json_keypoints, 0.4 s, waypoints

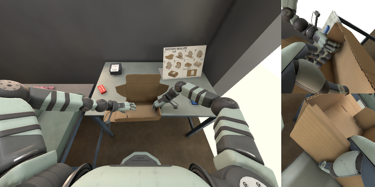R 482 -137 799, -8 -8 -99, -7 100 -7, 4, tips 13 38 103, 17 54 105, 3 55 104, -10 55 102. L 426 79 890, 23 -22 -95, -16 95 -26, 62, tips 13 -2 105, 18 -76 106, 3 -76 105, -11 -77 102. Base. Head 0 52. Camera 126 2 1465, 61 0 -79, 0 -100 0
{"right": {"points": [491.7, -128.0, 917.8, 482.9, -149.2, 799.4, 481.3, -125.5, 797.7], "thumb": [12.9, 38.3, 103.2], "index": [17.1, 54.3, 104.8], "middle": [3.2, 55.1, 104.3], "ring": [-10.4, 55.1, 101.8]}, "left": {"points": [398.3, 105.5, 1003.5, 419.0, 117.6, 879.0, 432.5, 39.9, 900.5], "thumb": [12.7, -1.9, 104.6], "index": [18.0, -75.9, 105.6], "middle": [3.4, -76.4, 105.5], "ring": [-10.9, -76.9, 102.3]}, "base": [0.0, 0.0, 0.000], "head": [0.001, 0.908]}

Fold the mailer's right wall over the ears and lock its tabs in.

{"right": {"points": [492.3, -132.6, 905.5, 480.4, -152.4, 787.3, 479.2, -132.5, 785.8], "thumb": [16.3, 64.2, 88.3], "index": [16.9, 39.1, 99.1], "middle": [3.5, 49.7, 101.6], "ring": [-10.2, 52.2, 100.9]}, "left": {"points": [356.3, 97.2, 1000.6, 372.9, 81.6, 875.9, 398.7, 14.5, 914.4], "thumb": [12.8, -1.8, 104.5], "index": [18.1, -75.4, 105.4], "middle": [3.4, -76.6, 105.5], "ring": [-10.9, -77.1, 102.3]}, "base": [0.1, 0.3, 0.000]}
